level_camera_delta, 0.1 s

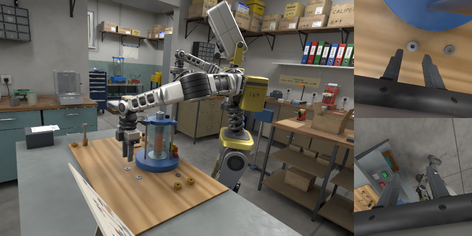R 16 151 1491, 0 100 0, 88 0 47, 47. L -168 384 756, 1 100 -1, 62 -1 -78, 36. Base. Camera 1301, 2 26 96, 100 -9 0

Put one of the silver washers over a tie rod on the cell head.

R500500500 L501524501500500500500 B500500500
